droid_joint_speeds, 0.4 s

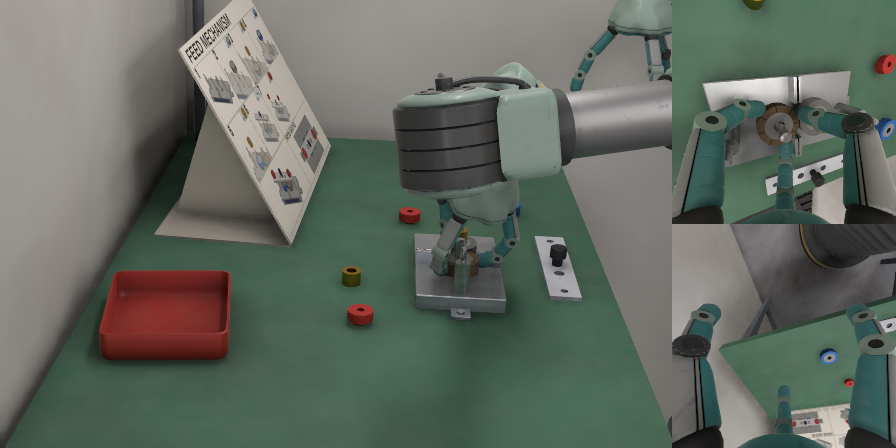R joints 97 33 -88 99 -122 116 118, 501 -145 174, 0 0 -100, 0 100 0, 142, tips 0 -82 147, 71 41 147, -71 41 147. L joints 78 68 -93 133 -144 82 33, 429 282 45, 36 -10 -93, 90 -22 37, 45, tips 0 26 144, 30 -15 146, -29 -14 146. Torso joints 379. Base. Camera -421 1199 605, 70 -59 -39, -63 -77 3

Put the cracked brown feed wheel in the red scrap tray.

[0.00, 0.00, 0.00, 0.00, 0.00, 0.00, 0.00, 0.00, 0.000, 0.000, 0.000, 0.000, 0.000, 0.000, 0.000, 0.000, 0.000, 0.16, 0.02, 0.08, 0.06, 0.15, 0.16, -0.09, 0.79, 0.000, 0.000, 0.000, 0.000, 0.000, 0.000, 0.000, 0.000, 0.000, 0.000, 0.000, 0.000, 0.000]
